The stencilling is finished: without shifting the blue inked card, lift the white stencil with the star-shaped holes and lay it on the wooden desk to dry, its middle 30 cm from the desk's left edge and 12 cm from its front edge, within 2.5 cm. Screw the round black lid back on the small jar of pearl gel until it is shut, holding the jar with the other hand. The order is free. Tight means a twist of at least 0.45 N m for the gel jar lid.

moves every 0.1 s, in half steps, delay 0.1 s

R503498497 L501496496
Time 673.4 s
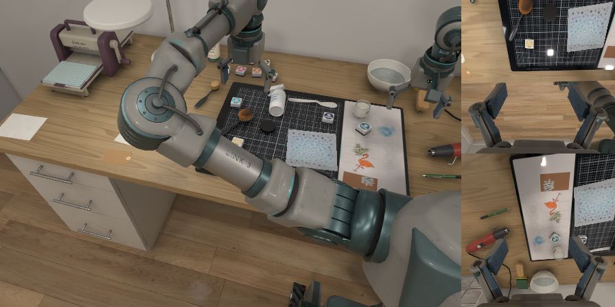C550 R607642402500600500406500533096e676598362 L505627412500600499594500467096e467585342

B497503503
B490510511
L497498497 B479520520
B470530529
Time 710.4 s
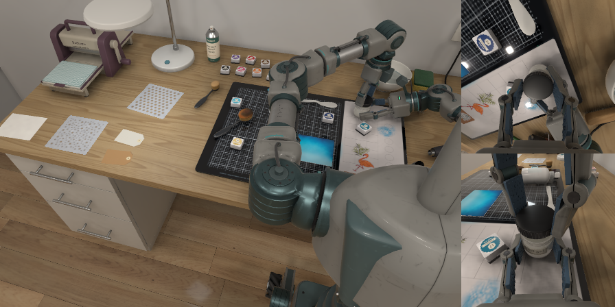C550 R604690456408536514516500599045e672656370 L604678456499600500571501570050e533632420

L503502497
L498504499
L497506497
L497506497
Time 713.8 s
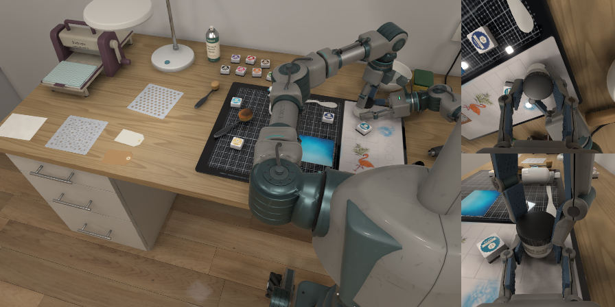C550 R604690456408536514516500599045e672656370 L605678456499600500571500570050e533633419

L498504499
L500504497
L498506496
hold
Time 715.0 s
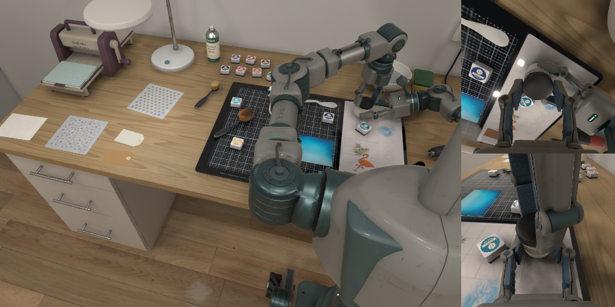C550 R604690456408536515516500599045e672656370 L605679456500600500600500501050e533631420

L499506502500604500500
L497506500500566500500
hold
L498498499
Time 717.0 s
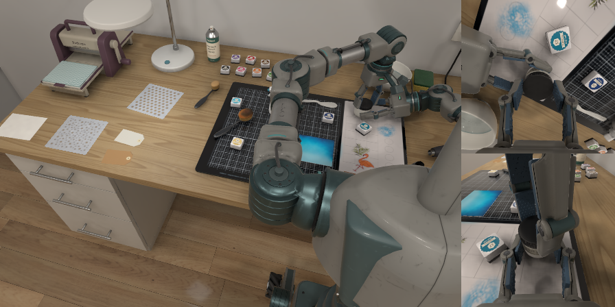C550 R605690456408536515516500599045e672656370 L605681455500600499400499493050e533630420

L498500499500590500500
L498500499501576498500
L498500499501562498500
L500500497500554500500
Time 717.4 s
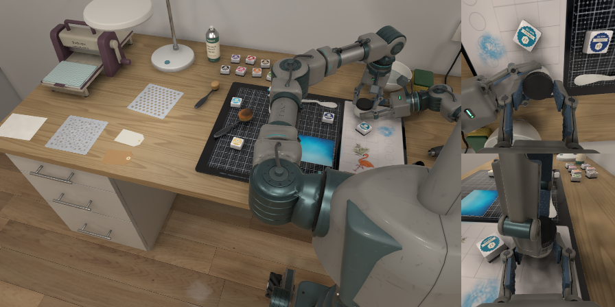C550 R605690456408536515516500599045e672656370 L605681455500600500413500550050e533630420

L500500497500544500500
L500500497500538500500
L498500499501532498500
L498500499501528498500e506498500
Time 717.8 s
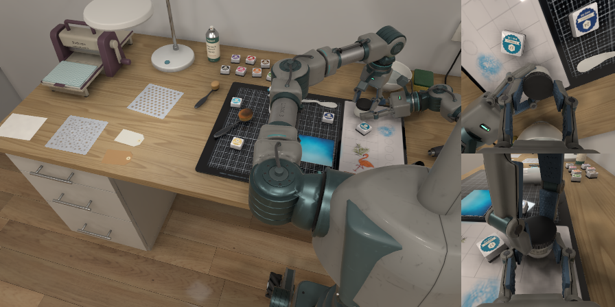C550 R605690456408536515516500599045e672656370 L605681455500600500432500574050e532630420

L498500499500524500500
L501500498500518500500
L501500498500510500500
hold
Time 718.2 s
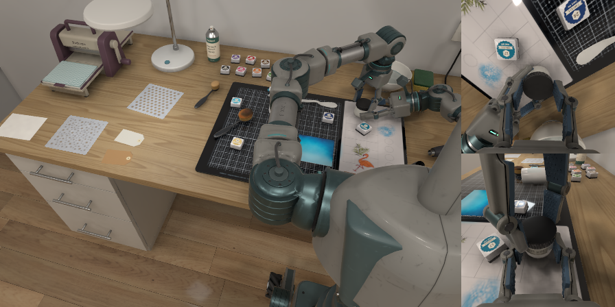C550 R605690456408536515516500599045e672656370 L605681456499600499443500582050e533629420

L500500497501500498500
hold
hold
L501500498500500500511
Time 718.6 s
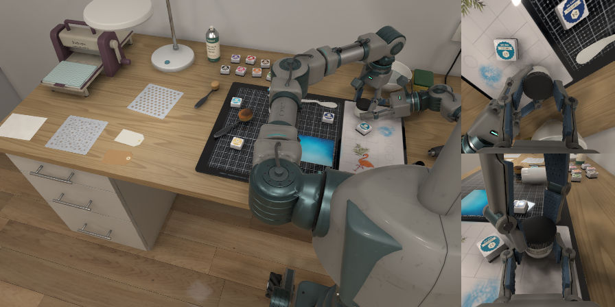C550 R605690456408536515516500599045e672656370 L605681455500600500444500583050e532629420

hold
L500500497
L497498497
L497496497501492498500
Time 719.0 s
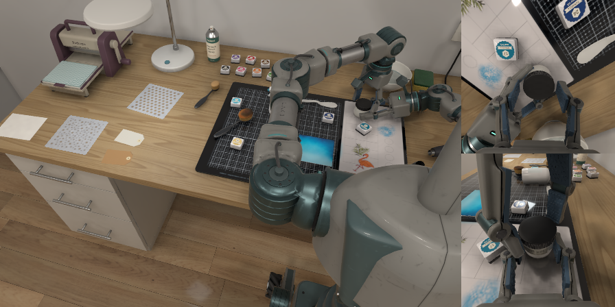C550 R604690455408536514515500599045e672656370 L605682456500600500444500583061e533629420

L498496499501452498500
L500498497500412500500
L500498497500394500500e511502499
L500498497500390500500
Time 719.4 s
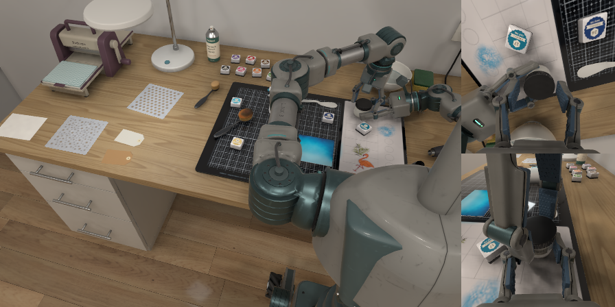C550 R604690456408536514516500599045e672656370 L605682455500600500409500541061e533630420

L498496499500390500500
L500496500500390500500
L498498499501390498500e508500499
L500498497501398498475
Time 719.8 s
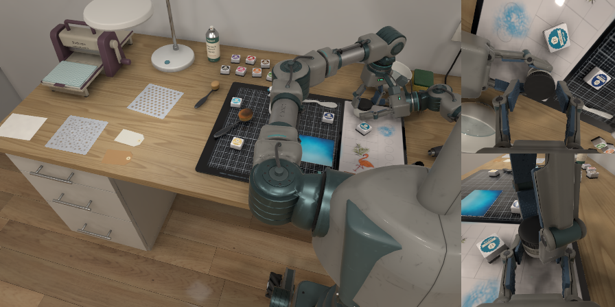C550 R604690456408536514516500599045e672656370 L605682456500600500409500459061e533630420

L498494499500436500500
L498494499500482500500
L501496498500522500500
L500496497500550500500
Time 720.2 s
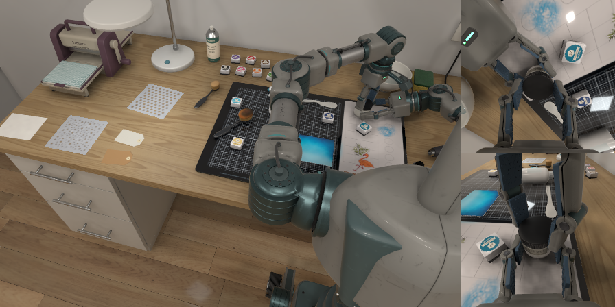C550 R605690456408536515516500599045e672656370 L605682456499600499420499440050e533630420

L500496497501560498500
L500496497501558498500
L500496497500536500500
L500496497500514500500
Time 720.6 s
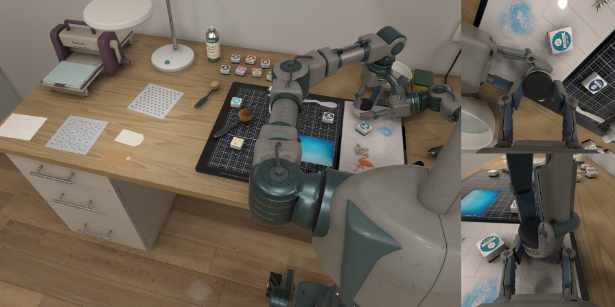C550 R605690456408536515516500599045e672656370 L605682456499600499404499473050e533631420

hold
L500496497501502498500
hold
hold
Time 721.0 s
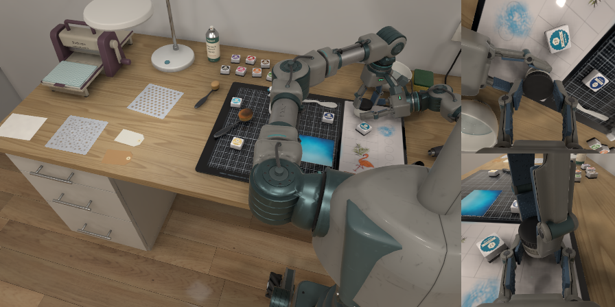C550 R605690456408536515516500599045e672656370 L605682456499600500403499474050e533631420

L500496497500518500500
L500496497500530500500
L500496497501522498500
hold
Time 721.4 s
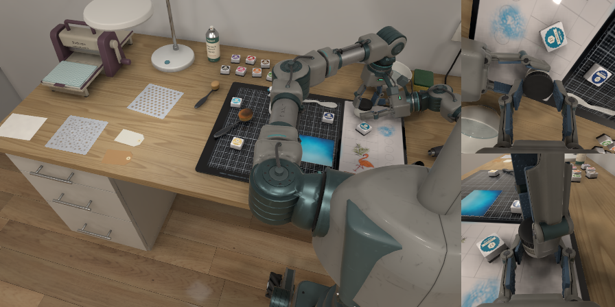C550 R605690456408536515516500599045e672656370 L605682456499600500401499488050e533631420

hold
L500496497500518500500e507496498
L500496497500530500500
L500496497501522498500
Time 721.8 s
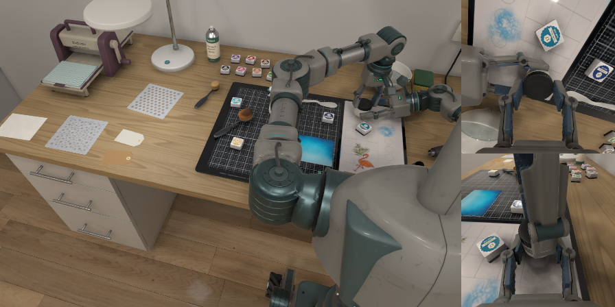C550 R605690456408536515516500599045e672656370 L605682456499600500400499499050e533630420

hold
R495498496500498500500
hold
L500496497500504500500
L500496497498518499500
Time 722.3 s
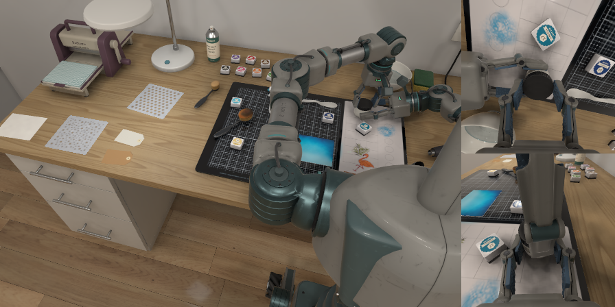C550 R605690456408536516517500599045e673656370 L605682456499600500400499502050e533630420

L500496497500530497500
L500496497501522498500
hold
hold
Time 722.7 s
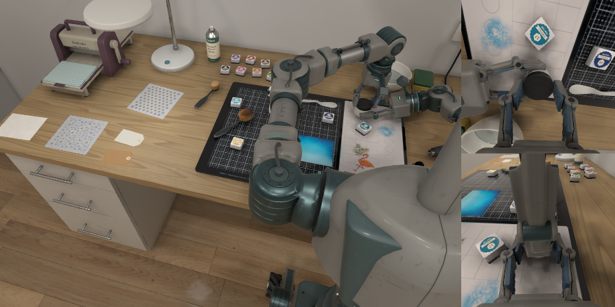C550 R605690456408536516517500599045e673656369 L605682456499600500401499514050e533630420

L501496496500516500500
L501496496500526500500
L500496497500520497500
hold
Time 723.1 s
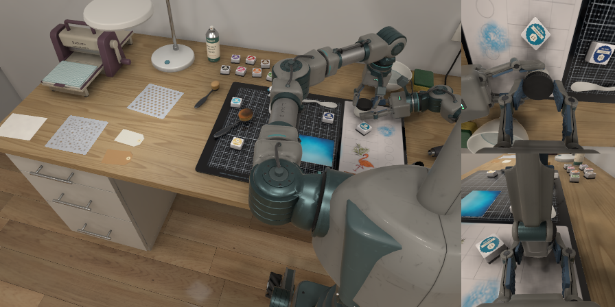C550 R605690456408536517518500598045e673656369 L605682456499600500403499524050e533630420

hold
L501496496500506500500
hold
L501496496500506500510
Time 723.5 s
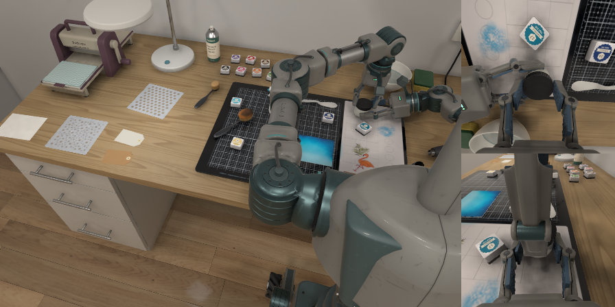C550 R605690456408536517518500598045e673656369 L605682456499600500403499524050e533630420

hold
hold
hold
R500496497500500500519 L497494497
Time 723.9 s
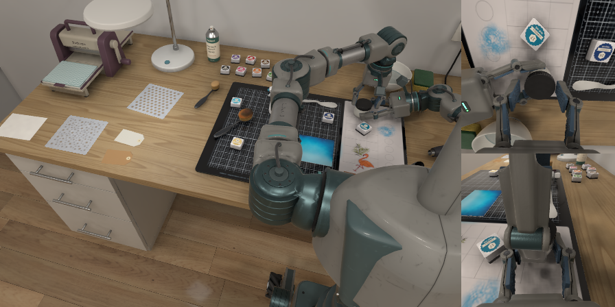C550 R604690456408536514515500599045e672656370 L605682455499600500404499527060e533630420

L496484499
R501496498500500500518 L496470499500500500504
R512488495 L487452499
R528478492 L479438500500500500504e490468499
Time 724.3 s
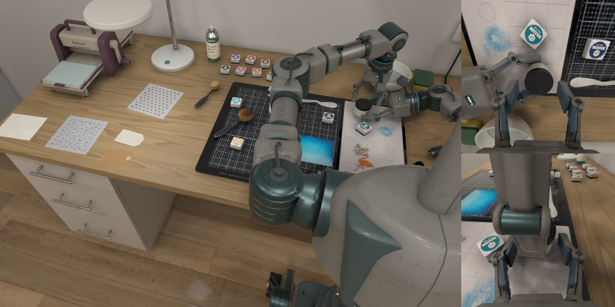C550 R606690455408536514515500599065e673656370 L604676456499600500404499527064e532627420

R543464490 L473432500
R550454488502500501504 L470436501
R553452488 L476450500
R547454488500500500500e521472494 L483464501
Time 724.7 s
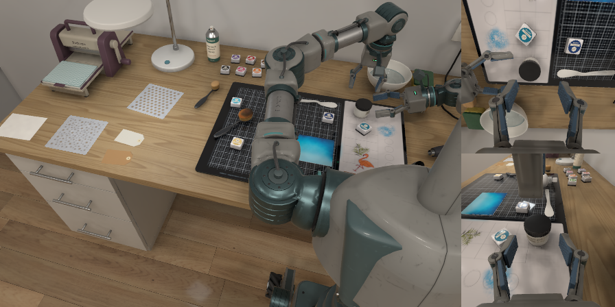C550 R616681454408535515516500599069e679652366 L599663456499600500404499527068e528621420

R536460492 L490480499
R527468494 L497492497500500500503
R514482496
hold
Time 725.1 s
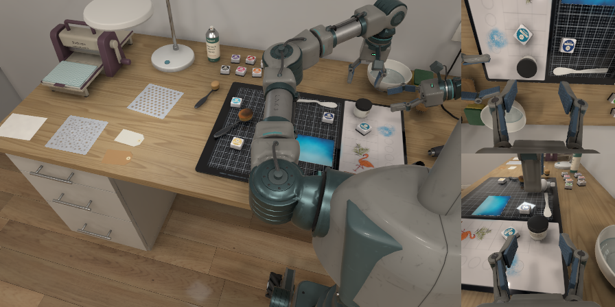C550 R623675453408536515516500599069e683647365 L598661457499600500404499527071e527619420

hold
hold
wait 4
R495496496
hold
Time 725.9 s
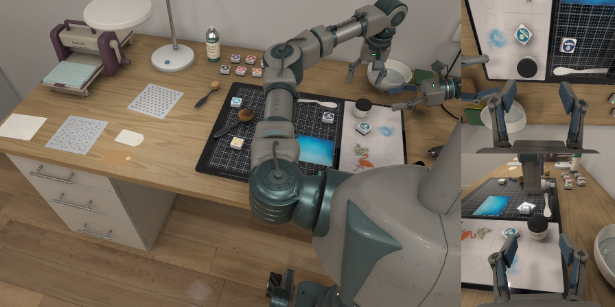C550 R623675453408536515516500599069e683648365 L598661457499600500404499527071e527619420

R497498497
hold
hold
hold
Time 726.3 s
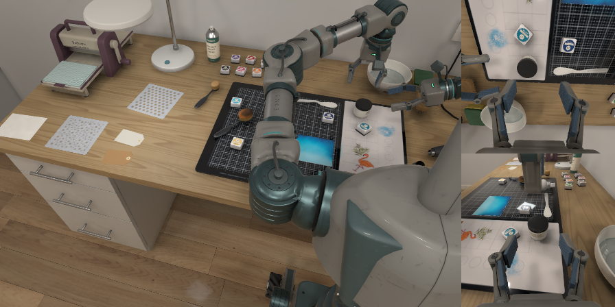C550 R623675453408536515516500599069e683648365 L598661457499600500404499527071e527619420

hold
hold
hold
hold
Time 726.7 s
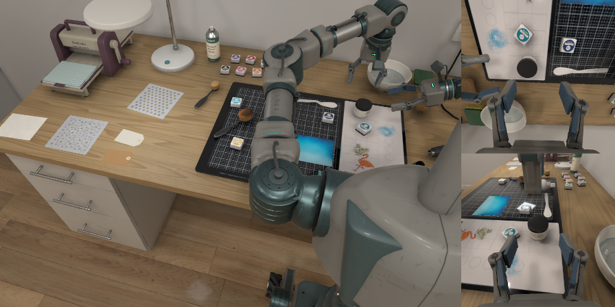C550 R623675453408536515516500599069e683648365 L598661457499600500404499527071e527619420

hold
hold
hold
hold
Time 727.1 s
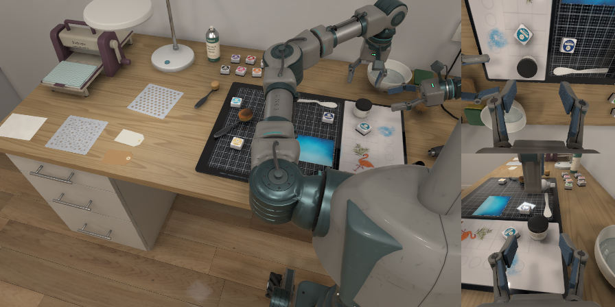C550 R623675453408536515516500599069e683648365 L598661457499600500404499527071e527619420

done
